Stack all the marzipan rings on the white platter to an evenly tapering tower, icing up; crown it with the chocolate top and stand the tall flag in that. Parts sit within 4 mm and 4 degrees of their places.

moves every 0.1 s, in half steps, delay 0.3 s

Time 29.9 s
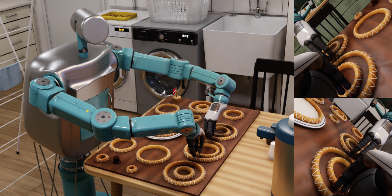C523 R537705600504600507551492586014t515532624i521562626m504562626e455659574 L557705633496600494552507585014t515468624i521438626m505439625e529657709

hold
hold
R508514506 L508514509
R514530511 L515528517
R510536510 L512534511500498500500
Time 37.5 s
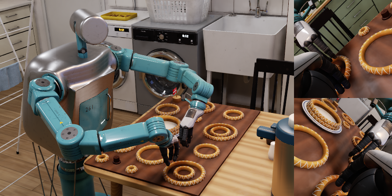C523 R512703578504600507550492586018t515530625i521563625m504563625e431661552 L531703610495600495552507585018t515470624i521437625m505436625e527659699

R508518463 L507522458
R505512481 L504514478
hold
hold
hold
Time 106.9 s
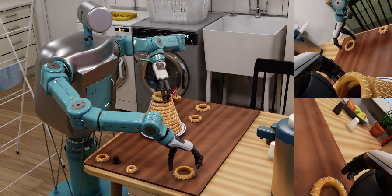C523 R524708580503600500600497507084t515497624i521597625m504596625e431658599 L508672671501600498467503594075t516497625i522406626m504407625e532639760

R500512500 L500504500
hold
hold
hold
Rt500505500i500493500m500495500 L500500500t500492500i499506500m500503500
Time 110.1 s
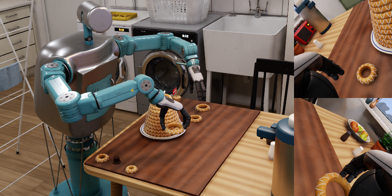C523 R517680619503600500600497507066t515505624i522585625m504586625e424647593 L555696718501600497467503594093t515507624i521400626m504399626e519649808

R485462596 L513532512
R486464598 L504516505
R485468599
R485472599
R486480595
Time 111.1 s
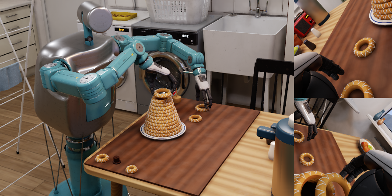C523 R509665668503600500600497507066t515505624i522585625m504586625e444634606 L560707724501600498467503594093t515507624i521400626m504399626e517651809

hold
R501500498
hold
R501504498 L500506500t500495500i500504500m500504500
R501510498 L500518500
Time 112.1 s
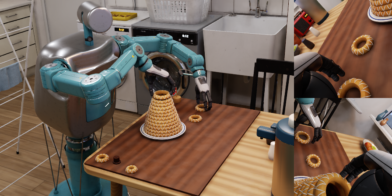C523 R508670671503600500600497507066t515505624i521586625m504587625e446637607 L560711723501600498467503594082t515501624i521405626m504404625e518653809

Lt500492501i500504501m500503500
Lt500499500i500499500m501500500
Rt500509500i500494500m500497500 Lt500496500i500502500m500502500
Rt500499500i500499500m500499500 Li500500499m500504500
Ri500501500m500501500 Li500502500m500505500
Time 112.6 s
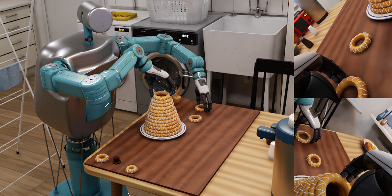C523 R508671671503600500600497507066t515505624i520586626m504587625e446637607 L560712724501600498467503594071t515494625i521409626m504408625e518653809

Rt500499500i500502500m500502500 Lt500497500i500503500m500505500
Rt500499500i500502500m500503500 Lt500497500i500504500m500505500
Rt500498500i500503500m500503500 Lt500497500i500502500m500505500
Rt500493500i500508500m500508500 Lt500502500i500503500m500501500
Rt500495500 Li500503500
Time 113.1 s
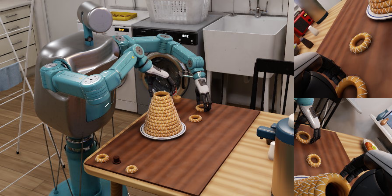C523 R508670671503600500600497507071t515502624i521588626m504589625e446637607 L560712724501600498467503594064t515492625i521412626m504414626e518653809

Lm500499500
Li500503500
Lt500501500i500503500
Lt500499500i500500499m500501500
Lt500492500i500503500m500503500
Lt500486499i500506499m500505499
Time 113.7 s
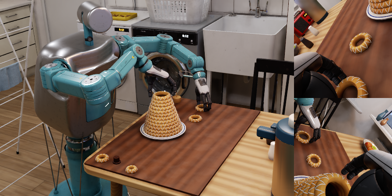C523 R508670671503600500600497507084t515497624i521596626m504596625e446637607 L560712724501600498467503594064t515494625i521415625m504415626e518653809

R500488497 Lt501485499i499508500m500505499
R498468493 L500496500t501485499i499511499m500507499
R488460473 L500492500t501485499i499512499m500508499
R472470438499500502500 L500486500
R461484413 L498476499
R455494403 L497462498t500484498
R457498402500500503500e409508451 L492444491
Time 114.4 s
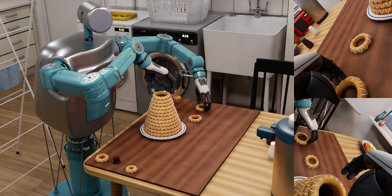C523 R507664667503600500600497508084t515497624i521596626m504596625e441635603 L560711724501600498467503594058t515491625i521417625m504418625e517653809

R457502402e404506457 L480426480
R457506402 L467416467
R455508403499500502500 L457418457
R457508407499500504500 L449424448
R463506417 L444430445
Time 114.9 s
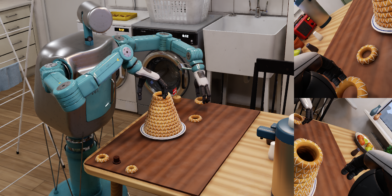C523 R495663641502600500600498508084t515497624i521596626m504596625e416638590 L557697720501600497467503594058t515491624i521418625m504418625e518648808

R470506430 L441436442e525478461
R477506447 L439440438
R485504466 L437444437
R494500485 L436448436
L434454435
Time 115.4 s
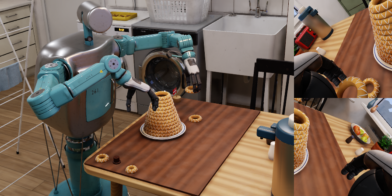C523 R486665618500600500600500508084t515497624i521596626m504596625e399641587 L543678706501600498467503594058t515491624i521418625m504418625e525643799

L431458432
L429462431e516466419
L428466430
L432476434
R500502500 L439492438497500500500
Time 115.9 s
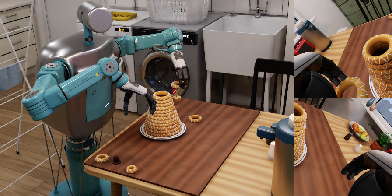C523 R485665615500600500600500508084t515497624i521596626m504596625e397641587 L525665688501600498467502594058t515491624i521418625m504418625e531637778

L452506451
L467518470
L484520485500500500500
L494512495
L500504500
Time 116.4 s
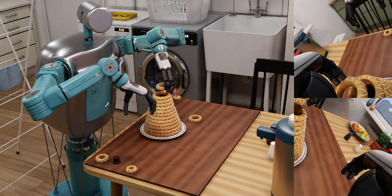C523 R484666615500600500600500508084t515497624i521596626m504596625e397641587 L510662672501600497467503594058t515491624i521418625m504418625e532633760

hold
hold
L500508500
L497514500
L497514500
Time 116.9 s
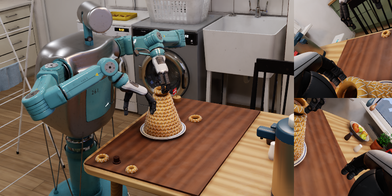C523 R484665616500600500600500508084t515497624i521596626m504596625e397641587 L508664671501600497467503594058t515491624i521418625m504418625e532634759

L500510500
L500506500
hold
hold
Lt501488499i500508499m500505499
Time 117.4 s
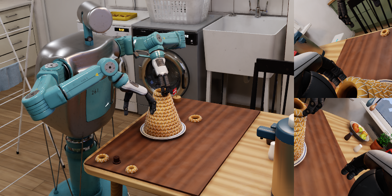C523 R484665616500600500600500508084t515497624i521596626m504596625e397641587 L508667671501600497467503594058t515491624i521418625m504418625e532636760

L500498500t500496500i500503500m500502500
Lt500501500i500499500m500499500
L500496500t500501500i500498500m500498500
L503480502t500501500i500498500m500498500
L512466507t500502500i500497500m500497500
L539482522t500505500i500494500m500494500
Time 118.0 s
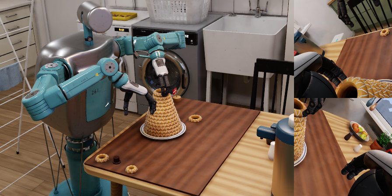C523 R484665616500600500600500508084t515497624i521596626m504596625e397641587 L508667671501600497467503594061t515493624i521416625m504417625e532636760

L568510536t500506500i500493500m500493500
L582534545t500504500e501528574
L582546545e497528573
L576556543
L573564540
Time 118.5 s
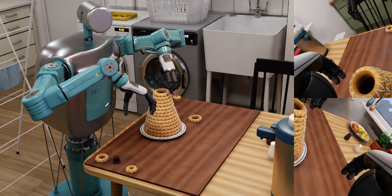C523 R485665616500600500600500508084t515497624i521596626m504596625e397641587 L520666678501600497467503594074t515498624i521409625m504409625e532637770

L569570538
L563574536
L554582531
L545586527
L535584519
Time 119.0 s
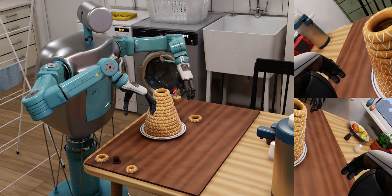C523 R484665616500600500600500508084t515497624i521596626m504596625e397641587 L539684689501600497467503594075t515498624i521408625m504409625e529647785

L523576513e493522510
L512560507
L505542504
L502524501
hold
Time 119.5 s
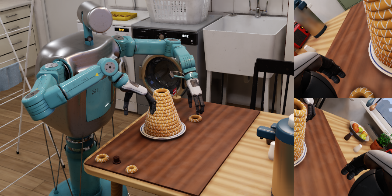C523 R484665616500600500600500508084t515497624i521596626m504596625e397641587 L548704694501600497467503594075t515498624i521408625m504409625e527654789

L498500499
hold
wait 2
L500510500t500498500i500501500
L500522500t500494501i500504501m501502500
L500526500t500497500i500503500
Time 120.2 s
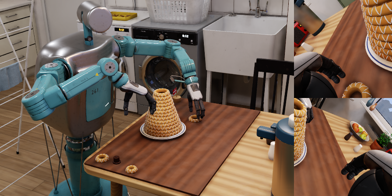C523 R484665616500600500600500508084t515497624i521596626m504596625e397641587 L548707694501600497467503594075t515498624i521408625m504409625e527656789

L500522500t500497500m500501500
Lt501493500i500505500m500502500
L500504500t500499500i500501500m500501500
Lt500501500m500502500
hold
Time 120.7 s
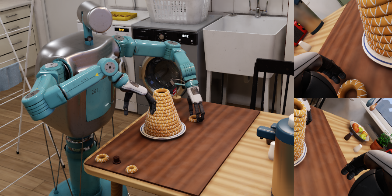C523 R484665616500600500600500508084t515497624i521596626m504596625e397641587 L548712694501600497467503594068t515494625i521412625m504410625e526658789

Lt500498500i500503500m500503500
Lt500496500i500505500m500505500
Lm500505500
Lt500496500i500505500m500505500
Lt500496500i500505500m500505500
Li500505500m500505500
Lt500501500i501500500m500505500
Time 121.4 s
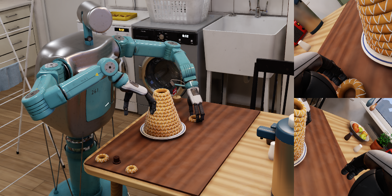C523 R484665616500600500600500508084t515497624i521596626m504596625e397641587 L548712694501600497467503594058t515490625i521418625m504417625e526658789

Lt500499500i500501500m500501500
Lt500493499i500504499m500501499
Lt501486499i499508499m500503499
Lt501484498i499510499m500504499
L500498500m500505499
L500494500t501484498i500511499m500507499
L500486500i500512498
L500478500
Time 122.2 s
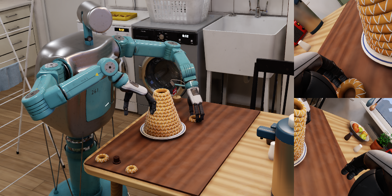C523 R484665616500600500600500508084t515497624i521596626m504596625e397641587 L548712694501600497467503594050t515487624i521422625m504421625e526658789

L498462499t500484498
L497442498
L491418496
L483402492e509458494
L474394485e512452481
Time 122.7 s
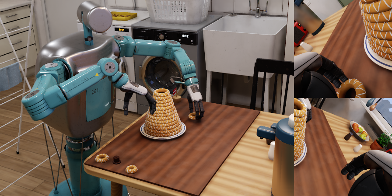C523 R485665616500600500600500508084t515497624i521596626m504596625e397641587 L548706694501600497467503594049t515487624i521423625m504422625e527655789

L466396479
L455402473
L445408470
L437414464
L429424458
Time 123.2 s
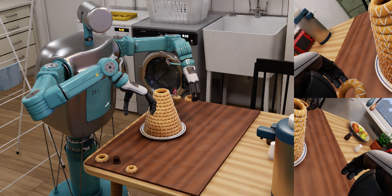C523 R484665616500600500600500508084t515497624i521596626m504596625e397641587 L541679690501600497467503594049t515487624i521423625m504422625e530644785

L421436455e504450438
L418448453e501454433
L418470455e498468430
L426494459e497482438
L449518471
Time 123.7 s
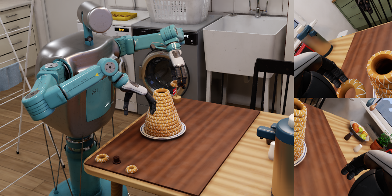C523 R485665616500600500600500508084t515497624i521596626m504596625e397641587 L522659679501600497467503594049t515487624i521423625m504422625e532632769

L472530484
L489522494
hold
L500500500
hold
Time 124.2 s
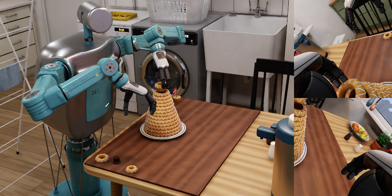C523 R484665616500600500600500508084t515497624i521596626m504596625e397641587 L508660671501600497467503594049t515487624i521423625m504422625e531631759

L500502500
L500508500
L498514499
L498514499
L500510500
hold
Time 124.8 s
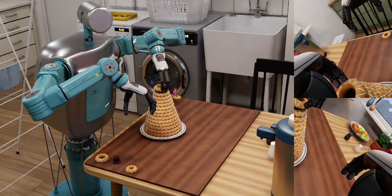C523 R484665616500600500600500508084t515497624i521596626m504596625e397641587 L508662671501600497467503594049t515487624i521423625m504422625e532632759

L500502500
hold
hold
R500498500 L500498500t501488498i500508499m500504499
Lt500496500i500503500m500501500
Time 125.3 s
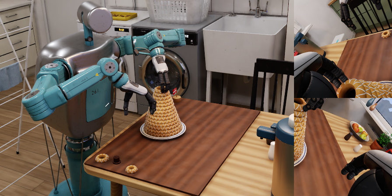C523 R484665616500600500600500508084t515497624i521596626m504596625e397641587 L508664671501600497467503594049t515487624i521423625m504422625e532633759

Lt500501500i500499500m500499500
R500502500 L500496500t500501500i500499500m500498500
R496520499 L500478503t500501500i500498500m500498500
R488542499 L507460510500496500500t500502500i500498500m500497500
R480564497501496498500 L527466538501488498500t500506500i500493500m500493500
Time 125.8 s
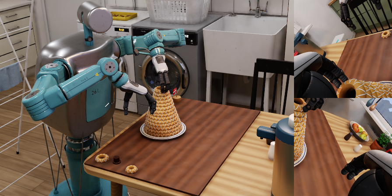C523 R484665616500600500600500508084t515497624i521596626m504596625e397641587 L508663671501600497467503594053t515489624i521421625m504421625e532633759

R475580496500494497500e452520504 L545484567503482500500i500492500m500492500
R472588497500492497500e448520506 L556504585503478500500
R472588497500492497500e452520506 L556518588503476500500
R476582495501494498500e462518507 L557528586503476500500
R479570494501494498500 L559532585503476500500
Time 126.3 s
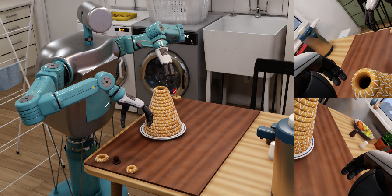C523 R479683615502600500599498512084t515497624i521596626m504597625e387646587 L516658684502600498456503590066t515494624i522413625m504413625e531631772

R482554497 L557534586503476500500
R488540499500498500500 L556534585501476498500
R494522501 L557536584501478498500
L557538584503478500500
L555538582503476500500
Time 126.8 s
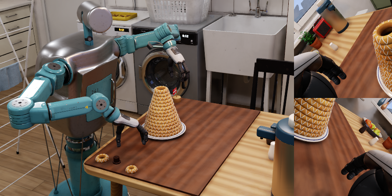C523 R474700614503600500599497516084t515497624i521596626m504597625e380650588 L531666707503600500437502577067t515494624i522413625m504412625e525637797

L555538582503476500500
L554540584503476500500
L554540581501476498500
L551538574501478498500
L543534565503482500500
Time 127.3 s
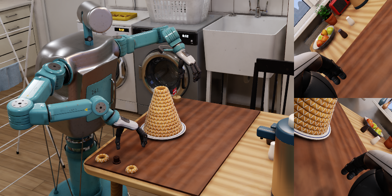C523 R474701614503600500599497516084t515497624i521596626m504597625e380650589 L546676730502600502422501562067t515494624i522413625m504412625e513641816

L534526551503488500500
L523518535501494498500
L513510520
hold
L502500501500498500500
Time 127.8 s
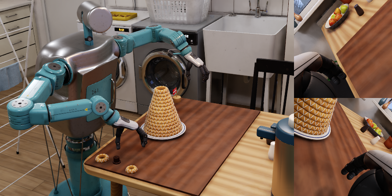C523 R474701614503600500599497516084t515497624i521596626m504597625e380650588 L557684746503600504414500550067t515494624i522413625m504412625e505641824

hold
hold
L498500499
B492496500
B479488500
B467480500
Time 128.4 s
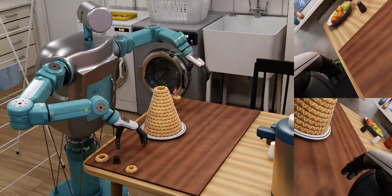C523 R474701614503600500599497516084t515497624i521596626m504597625e380650588 L557685747503600504413501550067t515494624i522413625m504412625e504641824

B459475501
B457474501
B462477500
B473484500
B487492500
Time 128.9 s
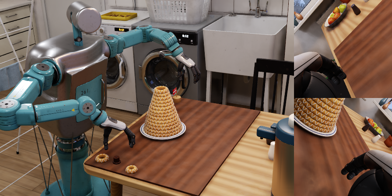C523 R456701614503600500599497516084t515497624i521596626m504597625e359650589 L539685747503600504413501549067t515494624i522413625m504412625e483641824

hold
hold
hold
hold
hold
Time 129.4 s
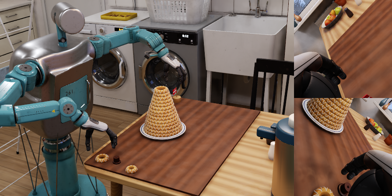C523 R445701614503600500599497516084t515497624i521596626m504597625e351650589 L527685747503600504413501549067t515494624i522413625m504412625e475641824

hold
Rt500504500i500497500m501496500
Rt500510500i500492500m501491500
Rt500512500i500489500m500488500
Rt500501500i500501500m499500500
Rt500505500i500497500m500498500
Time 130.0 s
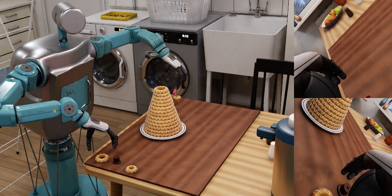C523 R445701614503600500599497516077t515501624i521593626m504593625e351650589 L528685747503600504413501549067t515494624i522413625m504412625e475641824

Rt500502500m500496500
Rt500504500i500497500m500495500
Rt500503500i500497500m500496500
Rt500504500i500498500m500499500
Rt500499500i500501500
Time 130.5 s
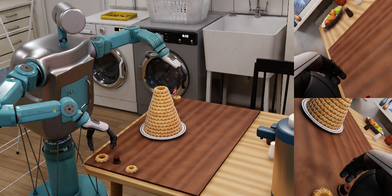C523 R445701614503600500599497516062t515508624i521586626m504585626e351650589 L528685747503600504413501549067t515494624i522413625m504412625e475641824

Rt500501500i500501500m500499500
Rt500506500i500497500m500497500
R500504500t500501500i500498500m500499500
R497516500t500499500i500498500m500501500
R496530502m500501500
R494540501
R496544502
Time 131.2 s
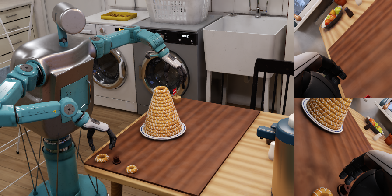C523 R445702614503600500599497516056t515512625i521584626m504582626e351650589 L528685747503600504413501549067t515494624i522413625m504412625e475641824

R497538500
R500526500
R500512500
hold
hold
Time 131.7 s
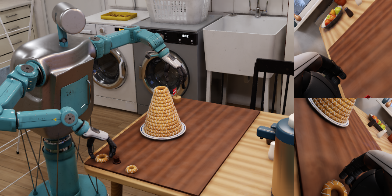C523 R444712614503600500599497516058t515511625i521584626m504583626e350653589 L528685747503600504413501549067t515494624i522413625m504412625e475641824

Rt500504500i500497500m500496500
R500500500t500505500i500496500m500495500
Ri500496500m500495500
Rt500504500i500495500m500494500
Rt500504500i500495500m500494500
Rt500504500i500495500m500494500
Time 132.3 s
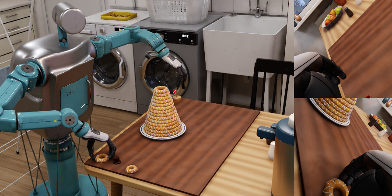C523 R444712614503600500599497516050t515515625i521580626m504579626e350653589 L528685747503600504413501549067t515494624i522413625m504412625e475641824

Rt500499500i500494500m500500499
Rt500503499i500497499m500498499
Rt500510499i500495499m500497499
Rt501517497i500492498m500494499
hold
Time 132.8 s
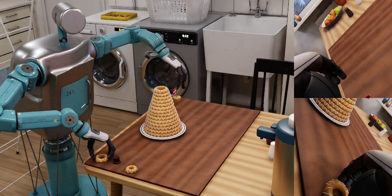C523 R444712614503600500599497516045t515515625i521574626m504574625e350653589 L528685747503600504413501549067t515494624i522413625m504412625e475641824

R500496500t501516497i500490498m500493498
R500492500
R500484500
R503476502
R510460507
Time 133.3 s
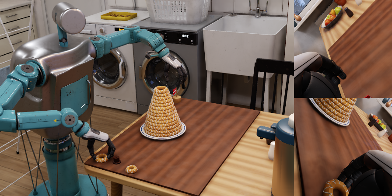C523 R444712614503600500599497516040t515518624i521574625m504573625e350653589 L528685747503600504413501549067t515494624i522413625m504412625e475641824

R521446516
R537432533
R553424546
R563424553e589490492
R566428558e600484498
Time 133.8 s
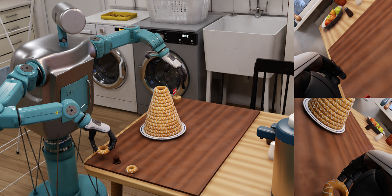C523 R448700618503600500599497516040t515518624i521573625m504573625e355652588 L528685747503600504413501549067t515494624i522413625m504412625e475641824

R568432559
R570434560
R572436560
R573440563
R573442563
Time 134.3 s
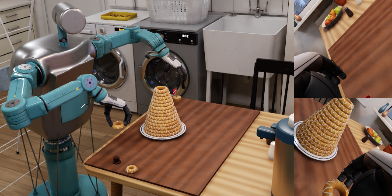C523 R466680634502600500599498516040t515518624i521573625m504573625e382648589 L528685747503600504413501549067t515494624i522413625m504412625e475641824

R574444564e592460545
R574446564
R576448565
R578452567
R578458567
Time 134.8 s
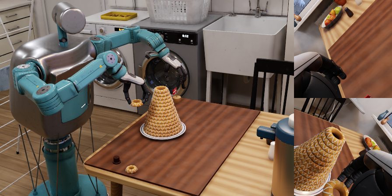C523 R486665651502600500599498516040t516518624i521573625m504573625e408639601 L528685747503600504413501549067t515494624i522413625m504412625e475641824

R571468562
R563482553
R547504538
R527516523
R511514508
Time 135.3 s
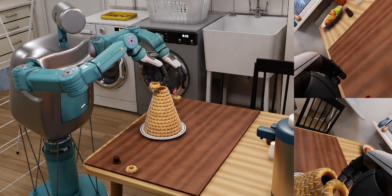C523 R505655668502600500599498516040t516518624i521573625m504573625e427631620 L528685747503600504413501549067t515494624i522413625m504412625e475641824

hold
hold
R500500500
R500502500 Lt501496500i500504500m500504500
R500508500 Lt501490500i500510500m500510500
